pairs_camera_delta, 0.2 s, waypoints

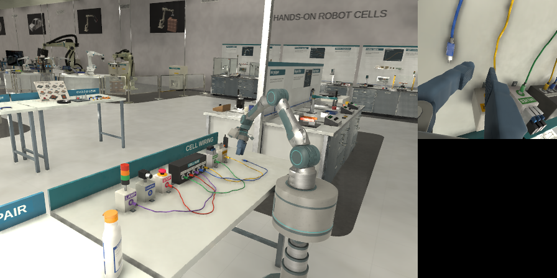R 215 105 2102, -24 97 -1, -56 -15 -81, 27. Base. Camera 736, 4 -96 -27

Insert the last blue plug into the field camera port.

position x=+30 y=+0 z=+42 rotation rx=+0.0 ry=+0.2 rz=+0.2 | base forward=+0 left=+1 turn_left=+0.0
